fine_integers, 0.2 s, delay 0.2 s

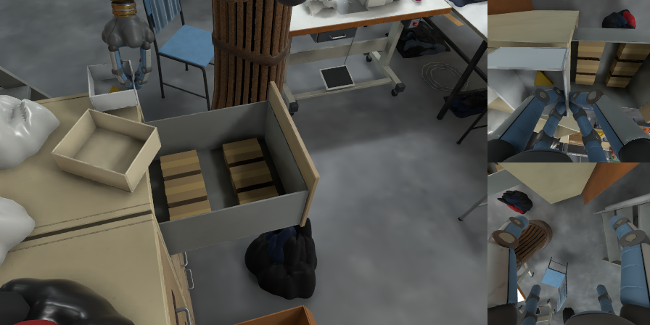R 536 -456 1662, 7 4 -100, -28 -96 -6, 195, tips 0 -110 179, 109 0 179, 0 109 179, -109 0 179. L 723 86 1395, 32 18 -93, -95 1 -32, 2, tips 0 9 178, 12 -2 177, 2 -12 177, -10 0 178. Camera 1273 740 2091, -53 -29 -80, -50 87 2
53638,-45648,166212,-30599,4466,-1033,19540,0,-10957,17894,10938,2,17899,0,10937,17900,-10936,2,17900,72336,8552,139503,-19888,19434,-1498,212,0,949,17789,1240,-164,17745,200,-1223,17715,-991,-20,17760

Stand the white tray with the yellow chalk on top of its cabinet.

53531,-45677,166151,-30589,4467,-1036,19540,0,-10955,17894,10935,2,17901,0,10935,17900,-10935,2,17900,74832,7221,137178,-19849,19353,-1696,0,0,-2109,15451,-2839,238,14349,-675,2674,14415,2819,170,14457
